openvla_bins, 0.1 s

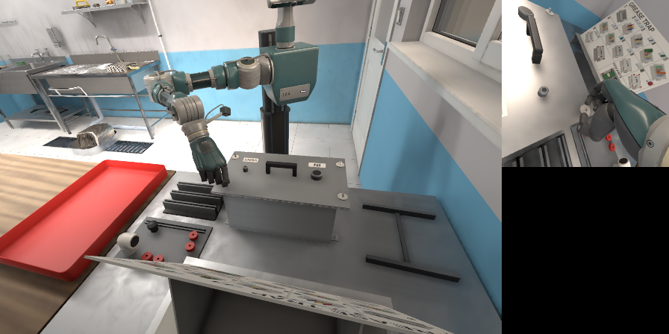R -87 47 669, 9 82 57, 50 46 -73, 9, tips 17 29 107, 18 62 108, 7 45 64, -10 42 57, -21 41 52. Base. Camera 587, -9 -81 -58

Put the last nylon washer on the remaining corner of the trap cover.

128 129 128 128 128 128 18 129 128 129 127 130 129 128 128 128 128 128 128 128 128 128 128 128 128
